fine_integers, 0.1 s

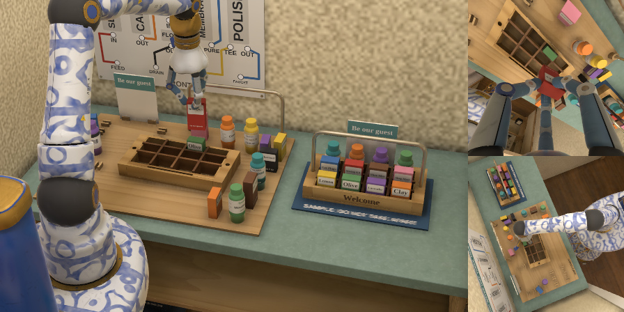R 536 -80 215, 0 0 -100, 17 -98 0, 21, tips 0 -17 146, 17 10 146, -16 9 147. Base. Camera -830 -599 1091, 78 24 -58, 27 -96 -3
53553,-7989,21501,-31280,-2732,-8,2101,0,-1678,14578,1709,1025,14641,-1649,904,14686,0,0,0

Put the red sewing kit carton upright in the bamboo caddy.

53273,-6129,18938,-31404,-3,-2,622,0,-190,13848,-606,-111,13281,722,-200,13300,3,0,0
